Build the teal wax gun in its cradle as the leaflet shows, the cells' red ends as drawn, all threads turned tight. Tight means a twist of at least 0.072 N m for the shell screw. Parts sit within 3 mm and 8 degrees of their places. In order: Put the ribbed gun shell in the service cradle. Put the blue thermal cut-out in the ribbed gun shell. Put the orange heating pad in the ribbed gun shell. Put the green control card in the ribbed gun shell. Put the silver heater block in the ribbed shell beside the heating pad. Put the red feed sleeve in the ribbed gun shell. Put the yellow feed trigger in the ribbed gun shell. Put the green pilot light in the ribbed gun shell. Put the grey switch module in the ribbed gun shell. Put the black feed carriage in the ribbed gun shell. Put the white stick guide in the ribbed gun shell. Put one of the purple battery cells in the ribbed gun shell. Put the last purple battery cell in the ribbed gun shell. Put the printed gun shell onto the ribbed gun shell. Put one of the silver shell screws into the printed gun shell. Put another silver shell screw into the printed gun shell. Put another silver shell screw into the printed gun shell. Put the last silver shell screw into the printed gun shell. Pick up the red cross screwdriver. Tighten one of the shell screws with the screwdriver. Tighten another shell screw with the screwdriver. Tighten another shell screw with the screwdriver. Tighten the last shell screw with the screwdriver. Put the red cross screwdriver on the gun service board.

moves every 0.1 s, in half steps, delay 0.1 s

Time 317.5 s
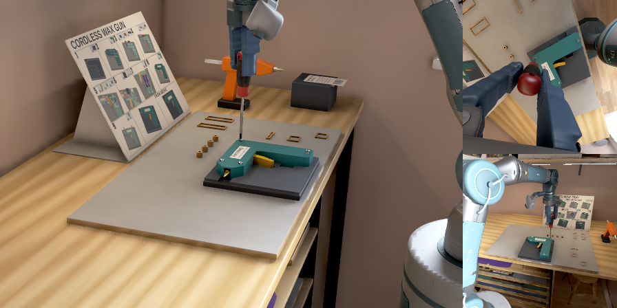C520 R510602663505600501516500401031e581526602

R484502500501628502500
R483502502501628502500
R486502506503628505500
R487502509503626503500
R490502514503628503500
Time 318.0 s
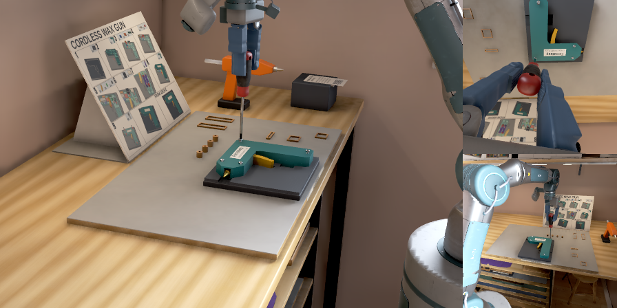C520 R506602664504600497426501432031e577528605

R494502515503628503500
R498500516504628501500
R502502517504628501500
R506502516504628499500
R510502515504628499500
